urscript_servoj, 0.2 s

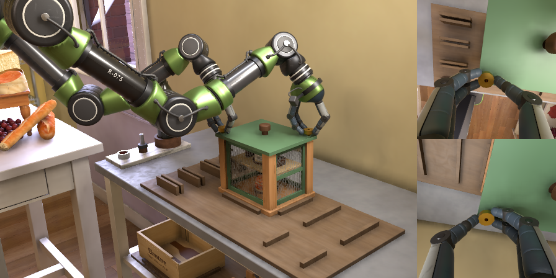R joints 6 41 75 -30 -88 -122, 734 -338 218, 12 7 -99, -38 92 2, 19, tips 0 -20 144, 12 16 146, -12 16 145. L joints -34 33 88 24 -88 134, 575 -156 218, 13 3 -99, 11 -99 -1, 19, tips 0 20 144, 12 -16 146, -12 -17 146. Torso joints 709. Base. Camera -236 -1291 688, 52 78 -34, 82 -57 -6
servoj([0.1098, 0.7085, 1.3045, -0.5248, -1.5367, -2.1340]) # right
rq_move(216) # right
set_thumb([0.000, -0.020, 0.144]) # right
set_index([0.012, 0.016, 0.146]) # right
set_middle([-0.012, 0.016, 0.145]) # right
servoj([-0.6015, 0.5764, 1.5371, 0.4243, -1.5415, 2.3449]) # left
rq_move(216) # left
set_thumb([0.000, 0.020, 0.144]) # left
set_index([0.012, -0.016, 0.146]) # left
set_middle([-0.012, -0.017, 0.146]) # left
set_torso([0.709])
set_base([0.000, 0.000, 0.0000])

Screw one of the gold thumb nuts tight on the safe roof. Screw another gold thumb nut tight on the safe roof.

servoj([0.0612, 0.8381, 1.0608, -0.7441, -1.8502, -1.5357]) # right
rq_move(247) # right
set_thumb([0.000, -0.009, 0.141]) # right
set_index([0.012, 0.009, 0.144]) # right
set_middle([-0.012, 0.009, 0.144]) # right
servoj([-0.5380, 0.6697, 1.3722, 0.7285, -1.8379, 1.7707]) # left
rq_move(247) # left
set_thumb([0.000, 0.010, 0.141]) # left
set_index([0.012, -0.008, 0.144]) # left
set_middle([-0.012, -0.010, 0.144]) # left
set_base([0.000, 0.000, 0.0004])
